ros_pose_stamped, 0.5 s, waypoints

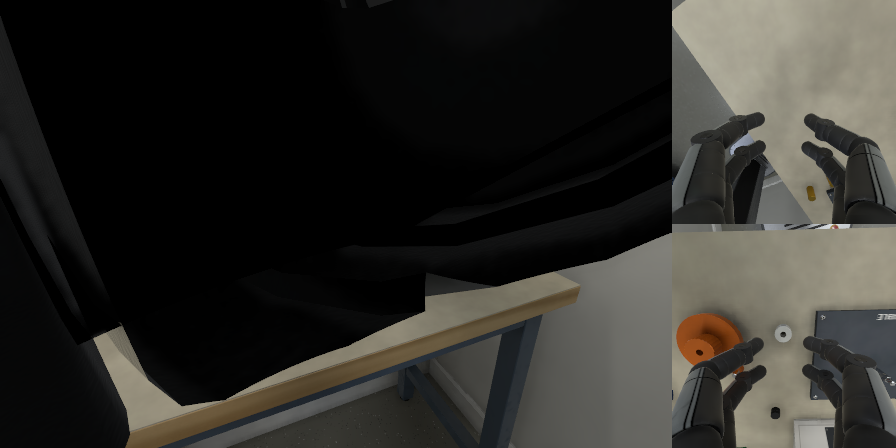R 454 -219 861, 0 0 -100, 23 97 0, 43, tips 18 -30 147, 18 30 147, -18 30 147, -18 -30 147. L 542 322 922, 0 0 -100, 74 -67 0, 43, tips 18 30 146, 18 -30 146, -18 -30 146, -18 30 146. Base. Camera 64 216 1183, 78 -51 -37, -56 -83 -3
right_pose: {position: {x: 0.4542, y: -0.2192, z: 0.8608}, orientation: {x: -0.114, y: -0.993, z: -0.001, w: 0.001}}
right_gripper: {position: 0.0434}
right_thumb: {thumb_x: 0.0184, thumb_y: -0.0298, thumb_z: 0.1468}
right_index: {index_x: 0.0184, index_y: 0.0296, index_z: 0.1468}
right_middle: {middle_x: -0.0184, middle_y: 0.0296, middle_z: 0.1468}
right_ring: {ring_x: -0.0184, ring_y: -0.0296, ring_z: 0.1468}
left_pose: {position: {x: 0.5416, y: 0.3215, z: 0.9221}, orientation: {x: 0.914, y: 0.405, z: -0.003, w: 0.000}}
left_gripper: {position: 0.0431}
left_thumb: {thumb_x: 0.0184, thumb_y: 0.0296, thumb_z: 0.1463}
left_index: {index_x: 0.0184, index_y: -0.0295, index_z: 0.1464}
left_middle: {middle_x: -0.0184, middle_y: -0.0295, middle_z: 0.1464}
left_ring: {ring_x: -0.0184, ring_y: 0.0295, ring_z: 0.1464}
base: {forward: 0.0000, left: 0.0000, turn_left: 0.000}

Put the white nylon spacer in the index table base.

right_pose: {position: {x: 0.4536, y: -0.2199, z: 0.8260}, orientation: {x: -0.114, y: -0.993, z: -0.002, w: -0.002}}
right_gripper: {position: 0.0115}
right_thumb: {thumb_x: 0.0184, thumb_y: -0.0131, thumb_z: 0.1438}
right_index: {index_x: 0.0184, index_y: 0.0089, index_z: 0.1429}
right_middle: {middle_x: -0.0184, middle_y: 0.0089, middle_z: 0.1429}
right_ring: {ring_x: -0.0184, ring_y: -0.0089, ring_z: 0.1429}
left_pose: {position: {x: 0.5413, y: 0.3214, z: 0.9223}, orientation: {x: 0.914, y: 0.405, z: -0.003, w: 0.001}}
left_gripper: {position: 0.0439}
left_index: {index_x: 0.0184, index_y: -0.0298, index_z: 0.1470}
left_middle: {middle_x: -0.0184, middle_y: -0.0298, middle_z: 0.1470}
left_ring: {ring_x: -0.0184, ring_y: 0.0299, ring_z: 0.1470}
